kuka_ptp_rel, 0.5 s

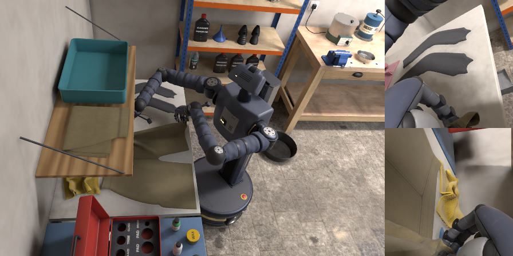R joints 74 62 -78 100 49 -39 3, 660 -314 859, 49 -27 -83, 73 66 21, 1, tips 16 41 123, 22 56 125, 4 57 125, -13 52 122, -28 53 109. L joints 97 -1 -86 110 85 -56 21, 280 -201 908, 0 0 -100, 7 100 0, 0, tips 14 -37 124, 21 -51 126, 8 -51 125, -13 -47 122, -28 -49 109. Torso joints 553. Base. Camera 1112 750 2204, -47 -49 -73, -80 58 13

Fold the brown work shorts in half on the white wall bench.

R: PTP_REL {A1 -1.57, A2 -4.00, A3 2.02, A4 1.95, A5 -13.91, A6 -2.86, A7 7.02}
R: GRIP(0.0)
L: PTP_REL {A1 1.52, A2 9.47, A3 6.27, A4 2.05, A5 10.03, A6 -4.81, A7 -9.24}
L: GRIP(0.6)
